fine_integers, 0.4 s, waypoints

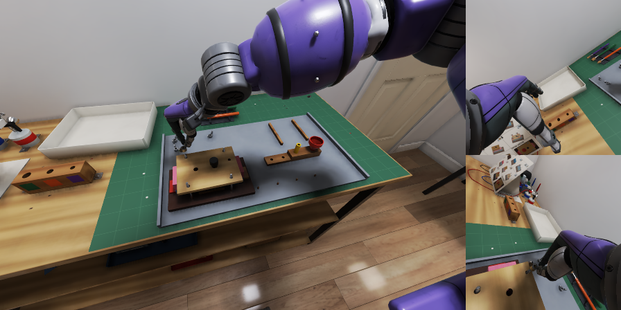R 508 23 131, 7 6 -100, 73 68 10, 0, tips 15 39 124, 16 52 126, 6 45 63, -10 42 56. L 477 353 328, 0 0 -100, -100 0 0, 96, tips 15 12 123, 21 -106 124, 4 -106 125, -13 -107 122. Base. Head -14 48. Camera 177 -19 423, 65 -16 -74, -24 -97 0
50802,2313,13088,12313,28405,1367,0,1502,3938,12391,1644,5238,12572,629,4506,6292,-1007,4242,5597,47685,35252,32786,22215,-22202,6,9600,1508,1203,12308,2107,-10568,12423,401,-10622,12529,-1251,-10689,12155,0,0,0,-2441,8370

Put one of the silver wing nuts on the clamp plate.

50653,2419,12943,11930,28667,1421,0,1747,5013,12008,1867,4200,12190,630,4512,6288,-1005,4245,5589,47707,35276,32771,22218,-22199,-1,9600,1508,1203,12308,2107,-10568,12423,401,-10622,12529,-1251,-10689,12155,2,-1,0,-2437,8368
